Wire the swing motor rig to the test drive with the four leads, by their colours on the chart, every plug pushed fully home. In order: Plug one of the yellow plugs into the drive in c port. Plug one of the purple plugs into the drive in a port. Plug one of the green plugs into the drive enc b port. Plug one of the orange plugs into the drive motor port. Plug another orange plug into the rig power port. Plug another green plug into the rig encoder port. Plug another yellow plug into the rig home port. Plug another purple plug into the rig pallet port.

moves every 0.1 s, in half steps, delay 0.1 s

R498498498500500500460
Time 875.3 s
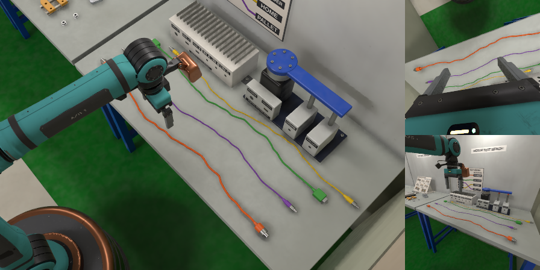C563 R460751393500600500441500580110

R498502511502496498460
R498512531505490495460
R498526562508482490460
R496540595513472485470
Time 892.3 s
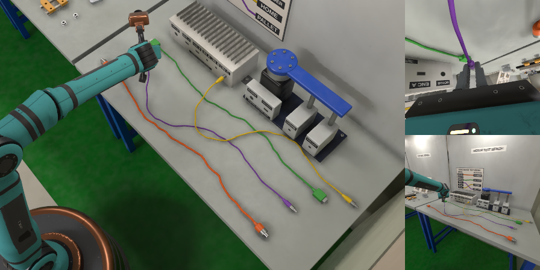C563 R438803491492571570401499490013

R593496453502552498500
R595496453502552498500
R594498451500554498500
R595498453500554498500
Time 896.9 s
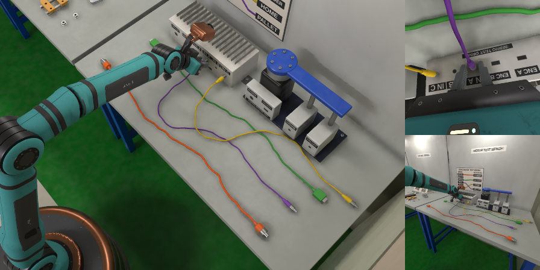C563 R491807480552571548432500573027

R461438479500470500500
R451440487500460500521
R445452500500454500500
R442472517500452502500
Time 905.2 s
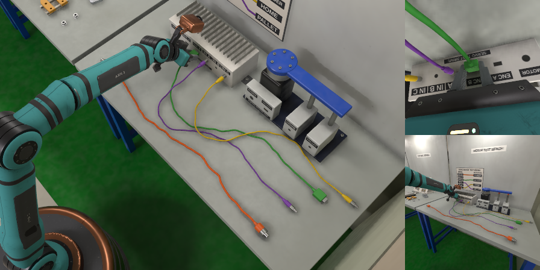C563 R481807490551572547432500574028

R514496511
hold
hold
hold
R502496502
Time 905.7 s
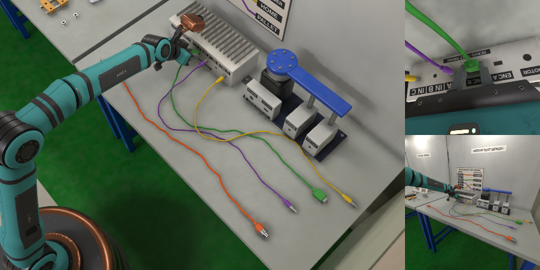C563 R482807491551572547433500574028

R498496498
R497496496
hold
hold
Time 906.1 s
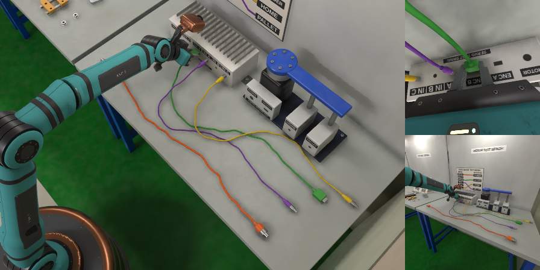C563 R482807491552571547432500574028

hold
R499496496502500500513
hold
hold
R498498498500500500500
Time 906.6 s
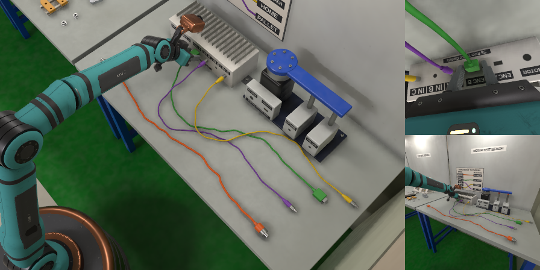C563 R482807491552571548432500574041

R495490495500496500500
R488474488500490500500
R473452477500480500500
R453434468500470500503
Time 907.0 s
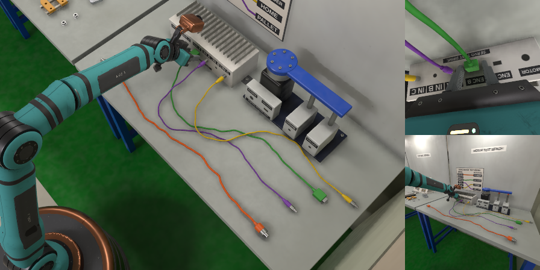C563 R481807490551571549431500573041

R433434468500460500500
R417450473500454500500
R408472479500452500500
R403488484500450500500
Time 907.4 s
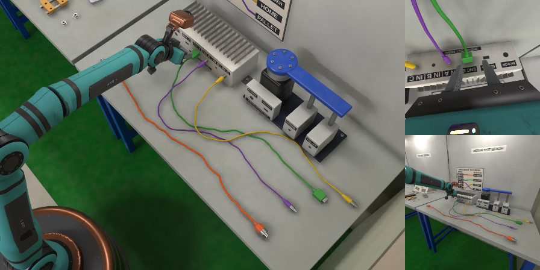C563 R472797486541571557419500558044

R400496487500450502500
R398500489500450502500
R396502490500450502500
R396502490500448502500
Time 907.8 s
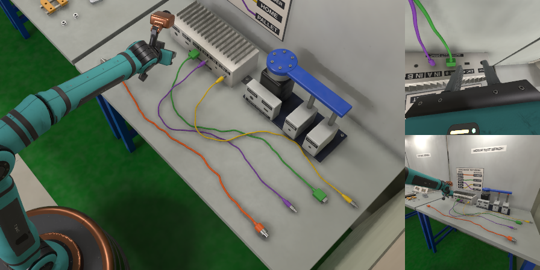C563 R456796484524571566406501534044

R396504490500448502500
R396502490500448502500
R396502488500450502500
R394502488500450502500
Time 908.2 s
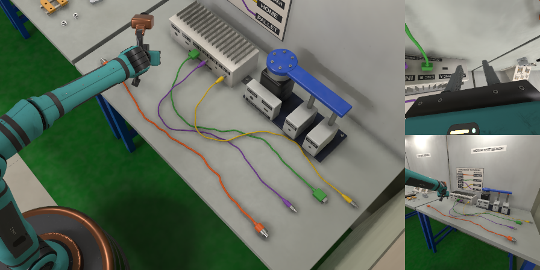C563 R440797483505571570400501506044

R396504488500450502500
R396504488500450502500
R398504487500448502500
R398506487498448502500
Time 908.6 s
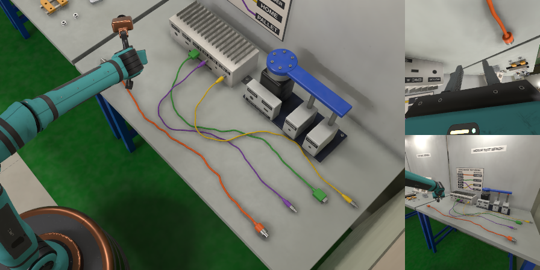C563 R423798482486571569402501479044

R403512492498448502500
R412524497498450502500
R427536504498452502500
R445546513498458502500
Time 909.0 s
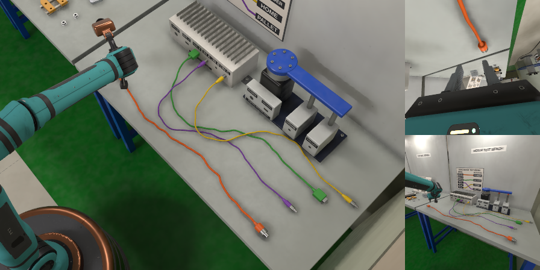C563 R407799481467571562412501452044

R466544515498468502500
R482532512500480500500
R493514503500490500500
hold
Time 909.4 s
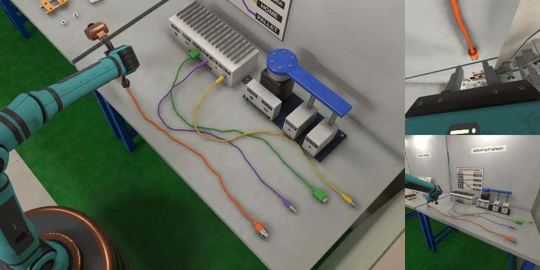C563 R400806483455571554423500436044

hold
hold
R491510504
R483522509
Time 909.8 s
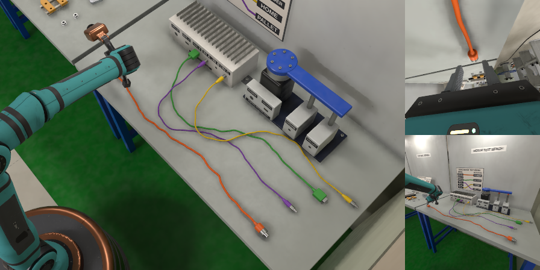C563 R400807484454571553424500435044

R474536515
R473542518
R477540517
R482536512
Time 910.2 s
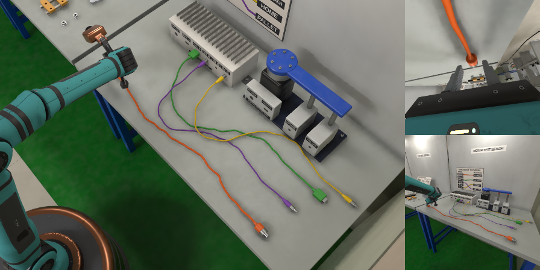C563 R396813486454571553424500434044

R489524506
R494514501
hold
hold
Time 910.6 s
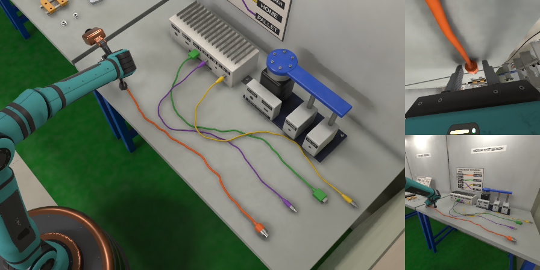C563 R394818488454571553424500435044

hold
R500496498500500500460
R500496498500500500460
R500496498500500500461
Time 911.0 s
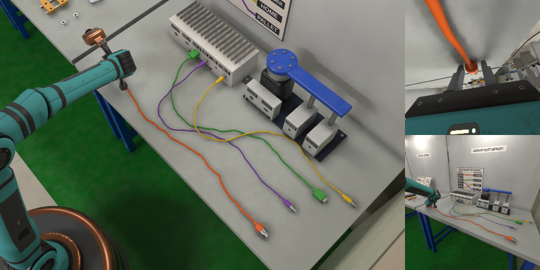C563 R394818488454571553424500435028

hold
R504490501500506500500
R513476504500516500500
R526460507500528500500
R536446509502540500500
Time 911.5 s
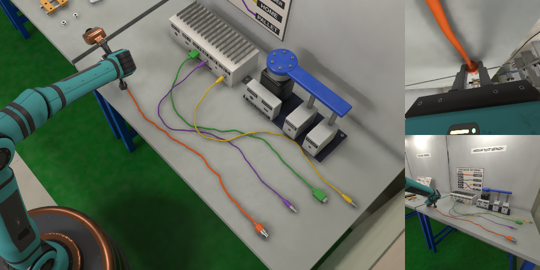C563 R395817488455571554423500437024

R545442512502546500500
R550446515502550500500
R556452516502552500500
R560462517500552500500
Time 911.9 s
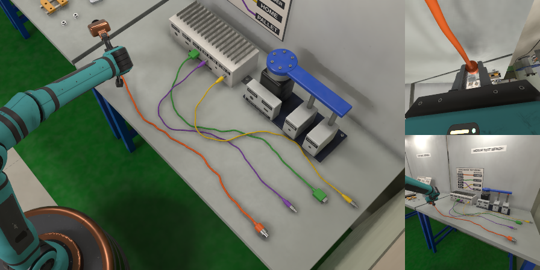C563 R402809490469571563410499456024

R567470518500552498500
R569478519500552498500
R573486520502552498500
R576492522502552498500
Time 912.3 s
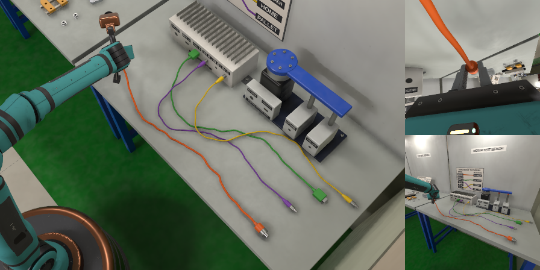C563 R412804493488571569401499483024

R580496521502552498500
R580496523502552498500
R580498521500552500500
R580498521500552500500
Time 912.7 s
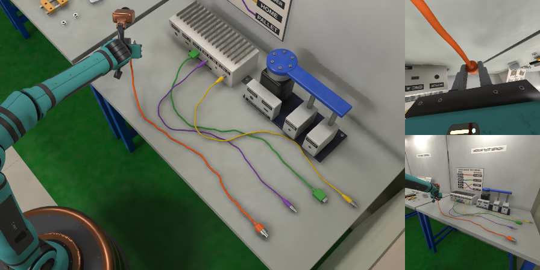C563 R424803497508571570401500512024

R580500521500552500500
R580500521502552498500
R580500521502552498500
R578504522500554498500
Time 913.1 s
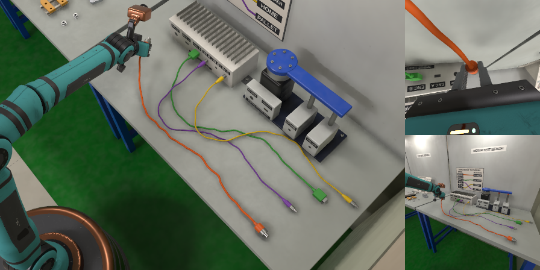C563 R437804501527571565408499540024

R572510525500552498500
R563520529500550498500
R553522530500542498500
R545518530500530498500
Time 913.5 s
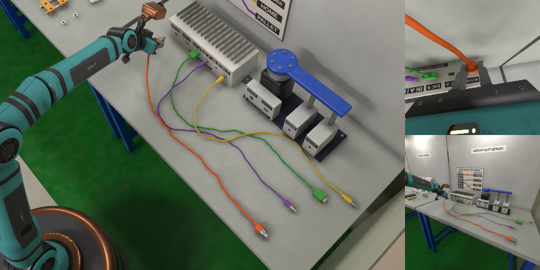C563 R449806504544571554423499564024

R535510524
R523502516
R512500508
hold
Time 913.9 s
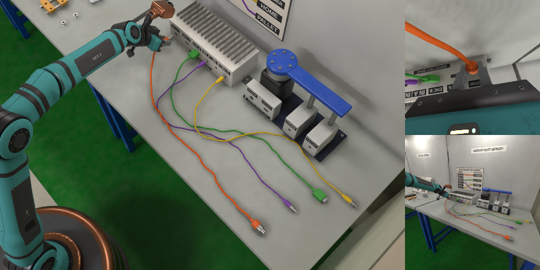C563 R455808509551571548432500573024

hold
hold
R502496500
R507494503
R509494506
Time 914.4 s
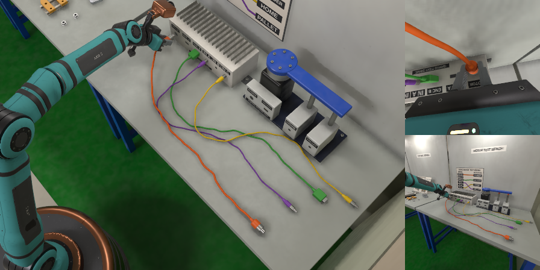C563 R456809510552571548432500573024

R509496506
R510498508502502500500
R510498508
R514496509
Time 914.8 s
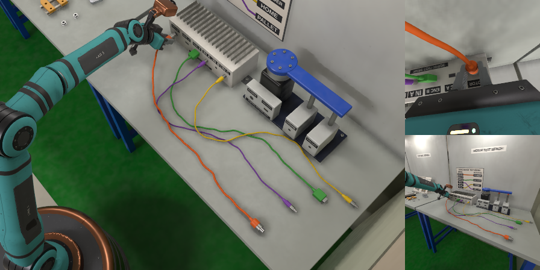C563 R457808511552571548432500573024

R514496511
R517496515
R518496517
R515496513
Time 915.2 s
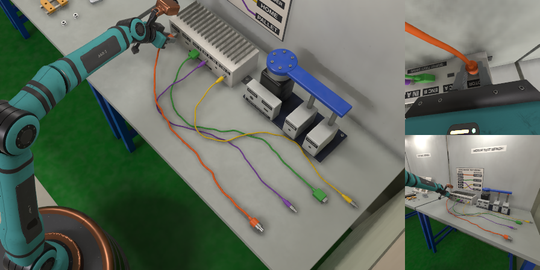C563 R459808513552571547433500574024

R515496513
R510496508
hold
hold
R502496502
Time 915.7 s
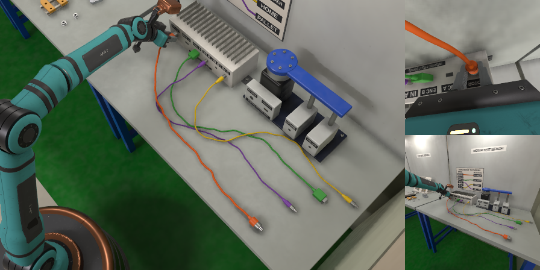C563 R460808514552572547433500574024

R497496496
hold
R497496496
hold
hold
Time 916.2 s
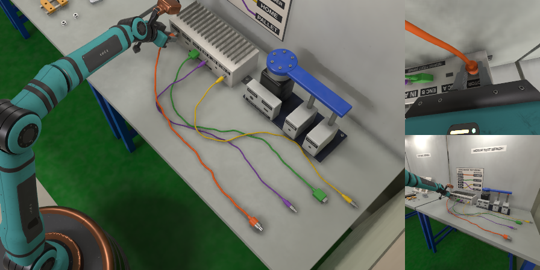C563 R460809514552571548433500574024

R499496496500500500513
hold
hold
hold
R495486493500502500500
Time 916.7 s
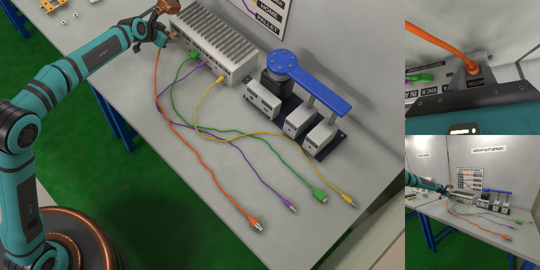C563 R460808513552571548433500574037

R487470486500506500500
R481448465500514500506
R480428439500524500500
R495432409500530500500
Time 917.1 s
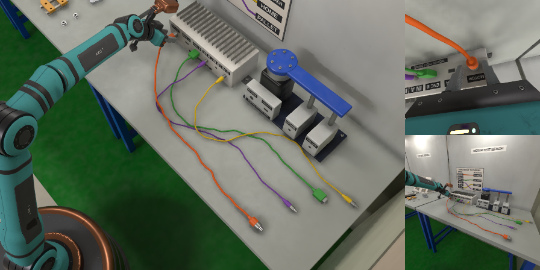C563 R458804511554571545436500577043

R519450386500534500500
R542476372500534500500
R557492365500534500500
R560498360500534498500
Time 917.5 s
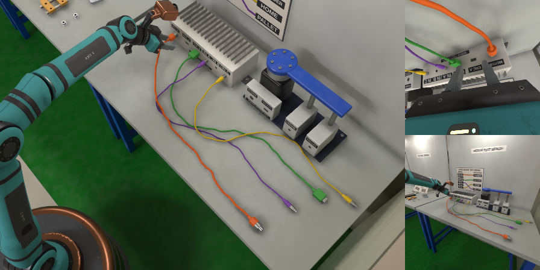C563 R461797493561571535451500587043

R560500360500532498500
R560500360498532498500
R563500361498532500500
R563500361498534500500
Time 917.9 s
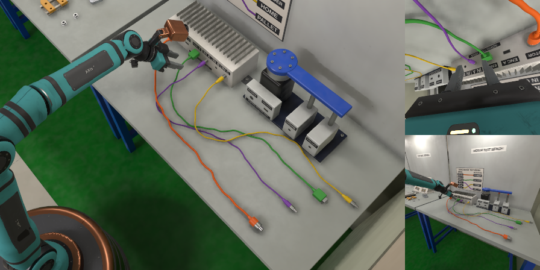C563 R470797471567571524467500594043

R562500360498534500500
R560498360500534500500
R560500360500532500500
R560500360500532500500
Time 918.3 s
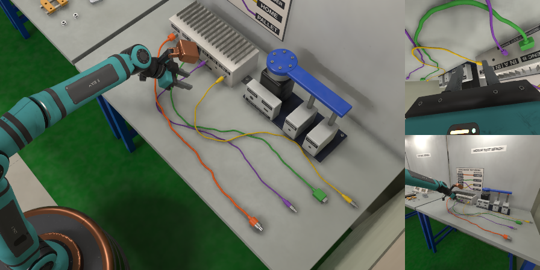C563 R480797449570571511485500599043

R562500360498532500500
R561500362498534500500
R561500362498534500500
R561500362498534498500
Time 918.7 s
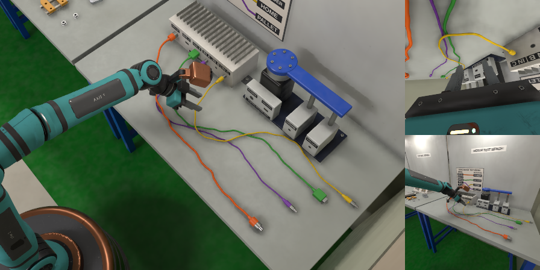C563 R489797427570571499502499600043

R560500360498534498500
R560500360500532498500
R560500360500532500500
R561500362500532500500
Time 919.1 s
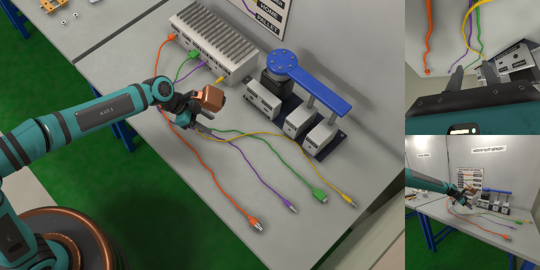C563 R499797404569571486521499598043

R561500362498534500500
R561502362498534500500
R559502362498534500500
R559502362498532500500
